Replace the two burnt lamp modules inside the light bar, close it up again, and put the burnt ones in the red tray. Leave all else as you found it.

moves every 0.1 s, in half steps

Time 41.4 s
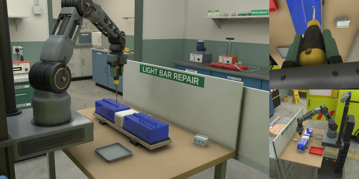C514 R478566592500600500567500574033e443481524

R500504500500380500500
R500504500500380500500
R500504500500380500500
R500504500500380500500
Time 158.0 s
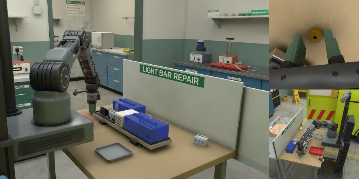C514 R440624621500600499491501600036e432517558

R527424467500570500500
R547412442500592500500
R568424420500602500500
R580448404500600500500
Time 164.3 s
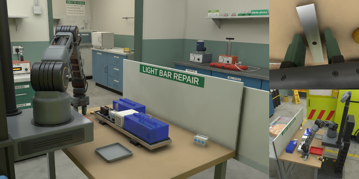C514 R424629611500600500581500559037e423513556

R503490499
R503478499
R507466497
R513456494500500500512
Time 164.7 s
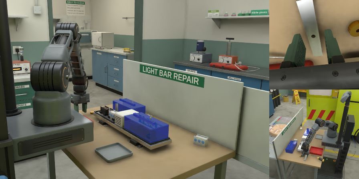C514 R425623610500600500581499559037e424510555

R535436484
R562420472
R591428459
R609450452
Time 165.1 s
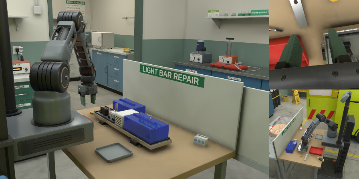C514 R440609603500600501581499559049e430498547

R619476448
R616494449
R591506459
R562510472
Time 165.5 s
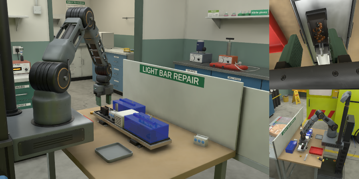C514 R460607594500600501581500558049e441494540

R530506486
R509502496
hold
hold
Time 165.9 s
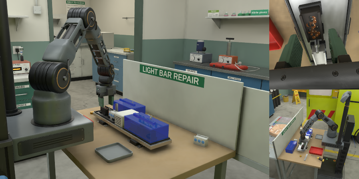C514 R464608593500600500581500559049e443494540

R497508505
R495516509
R493526512
R493530512
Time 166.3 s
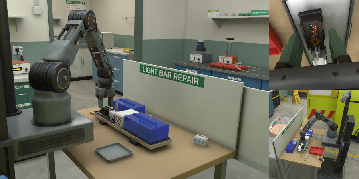C514 R462612595500600500581500559049e443497542

R494528506
R498520503500500500478
R500510500
hold
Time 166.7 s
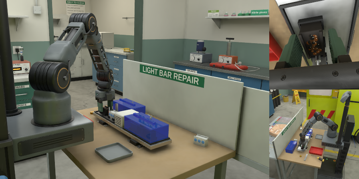C514 R462615595500600500581500559046e444500545

hold
hold
hold
hold
R500500500500500500493
R500500500500500500504
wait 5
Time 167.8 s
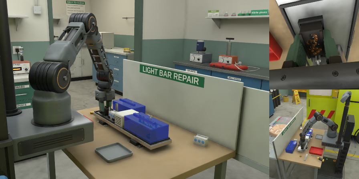C514 R462615595500600500581500559032e444500545

R500480500
R497462498
R482462487
R461476471
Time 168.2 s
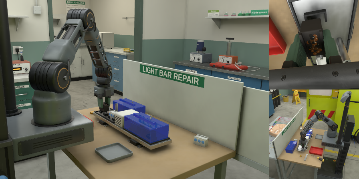C514 R459609593500600500581500559032e442495542

R430492453
R405502433
R391514421
R393520422
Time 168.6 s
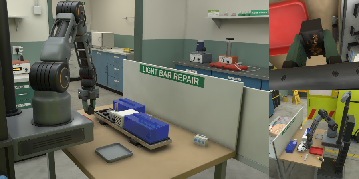C514 R439610579501600500581499559032e433488537

R414520438
R438514455
R467506477
hold
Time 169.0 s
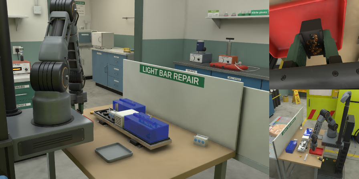C514 R428613572501600500581499559032e426486535

hold
hold
hold
R500512500
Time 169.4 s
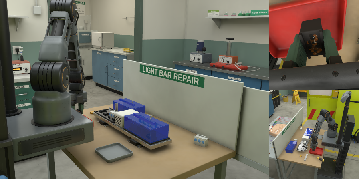C514 R428613572500600500581500559032e426486535

R500524500
R500538500
R500546500
R500540500
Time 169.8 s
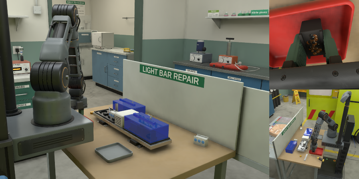C514 R428620572500600500581500559032e426491541

R500526500
hold
hold
R500500500
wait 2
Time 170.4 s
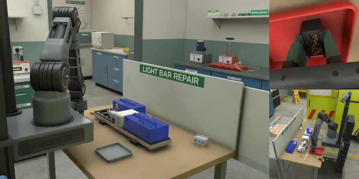C514 R428623572500600500581500559032e426494543

hold
hold
hold
hold
hold
R500500500500500500514
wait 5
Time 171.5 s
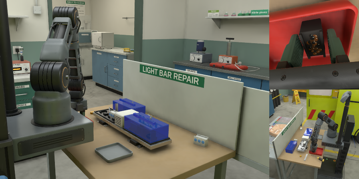C514 R428623572500600500581500559046e426494543

hold
hold
R500480500
R501462498500502500500
R506458499500506500500
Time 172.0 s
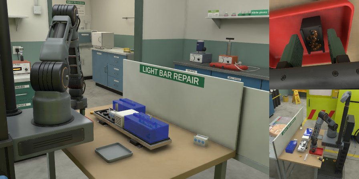C514 R428619572500600500581500558046e426491540

R515460502498514499504
R535446508497528498500
R558430509497542498500
R586428513497552498500
